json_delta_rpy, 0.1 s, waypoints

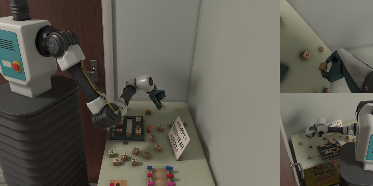R 438 -440 895, 10 -41 -91, 97 23 1, 12, tips 15 28 124, 15 65 125, 7 45 63, -10 42 56, -22 42 51. Base. Camera -671 -852 1583, 80 39 -46, 45 -89 2

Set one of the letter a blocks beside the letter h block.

{"arm": {"position": {"x": -91.3, "y": 20.5, "z": 0.6}, "rotation": {"roll": 0.0, "pitch": 0.7, "yaw": -37.4}, "grip": 0.00, "thumb": {"thumb_x": 1.2, "thumb_y": 14.4, "thumb_z": -3.8}, "index": {"index_x": 1.9, "index_y": -13.8, "index_z": -3.9}, "middle": {"middle_x": 0.0, "middle_y": -0.6, "middle_z": 0.0}, "ring": {"ring_x": 0.7, "ring_y": -0.5, "ring_z": 0.5}, "little": {"little_x": 0.4, "little_y": 0.0, "little_z": 0.0}}, "base": {"forward": 0.1, "left": 0.3, "turn_left": 0.1}}
